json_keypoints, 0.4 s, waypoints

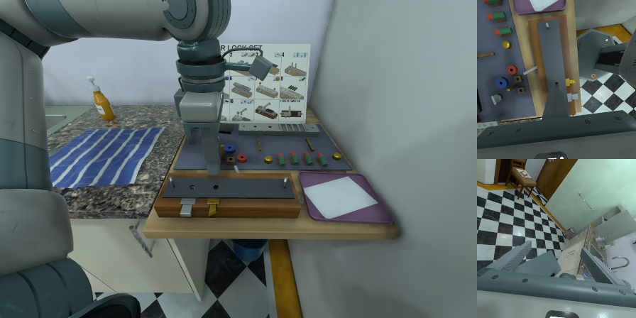R -145 -1 443, -37 78 -51, 60 61 52, 128. L 372 189 97, 0 0 -100, -93 -38 0, 0. Base. Head 22 39. Camera 132 34 348, 72 30 -63, 38 -92 0
{"right": {"points": [-101.3, -94.8, 503.3, -189.5, -46.6, 404.4, -101.3, 44.4, 480.9]}, "left": {"points": [372.0, 188.8, 217.3, 363.1, 185.5, 97.3, 381.6, 193.1, 97.4]}, "base": [0.0, 0.0, 0.000], "head": [0.391, 0.676]}

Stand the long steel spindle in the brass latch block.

{"right": {"points": [-101.3, -94.8, 503.1, -189.4, -46.5, 404.2, -101.3, 44.4, 480.8]}, "left": {"points": [390.1, 185.3, 219.7, 377.5, 167.9, 99.2, 410.6, 203.0, 100.4]}}
